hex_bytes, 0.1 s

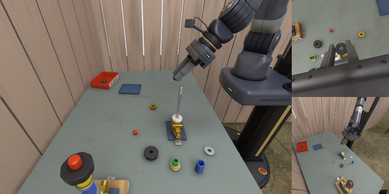R 104 221 459, -64 77 0, 1 0 100, 28. Base. Camera 444, -1 56 83, 100 3 0

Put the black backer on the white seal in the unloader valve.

80D7517DF82F7FF7C1FE8800800800
